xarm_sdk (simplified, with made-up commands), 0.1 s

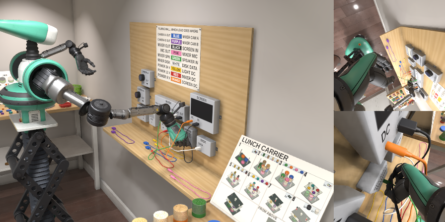R 607 -468 101, 45 32 -83, 6 -94 -34, 0, tips 18 36 107, 18 56 110, 7 46 62, -10 44 56, -22 42 51. L 407 253 408, 35 -91 -21, -10 -25 96, 20, tips 15 -29 124, 21 -64 125, 4 -65 125, -12 -65 122, -28 -67 109. Base. Camera -319 -1782 737, 51 82 -28, 85 -53 1
right.set_servo_cartesian([607.3, -467.6, 100.6, -158.0, -26.3, -6.6])
right.set_gripper_position(0)
right.move_thumb(18.0, 36.2, 106.9)
right.move_index(18.3, 55.8, 109.6)
right.move_middle(6.7, 45.7, 62.1)
right.move_ring(-10.4, 43.5, 55.7)
right.move_little(-22.4, 41.5, 50.8)
left.set_servo_cartesian([406.9, 253.1, 407.6, 102.1, -10.2, 19.0])
left.set_gripper_position(177)
left.move_thumb(14.5, -29.2, 124.0)
left.move_index(21.0, -63.9, 124.9)
left.move_middle(4.1, -64.5, 125.1)
left.move_ring(-12.5, -64.6, 121.7)
left.move_little(-27.7, -67.4, 109.2)
base.move(0.0, 0.0, 0.0)

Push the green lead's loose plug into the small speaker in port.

right.set_servo_cartesian([606.5, -466.7, 101.4, -158.0, -26.4, -6.5])
right.set_gripper_position(2)
right.move_thumb(21.0, 56.2, 93.9)
right.move_index(23.3, 35.8, 94.6)
right.move_middle(6.7, 44.7, 64.1)
right.move_ring(-10.4, 42.5, 56.7)
right.move_little(-21.4, 41.5, 51.8)
left.set_servo_cartesian([406.1, 253.2, 407.8, 102.1, -10.2, 19.0])
left.set_gripper_position(180)
left.move_thumb(14.6, -29.0, 124.0)
left.move_index(21.0, -64.0, 124.9)
left.move_middle(4.1, -64.6, 125.1)
left.move_little(-27.6, -67.2, 109.2)
base.move(0.1, -0.1, 0.0)
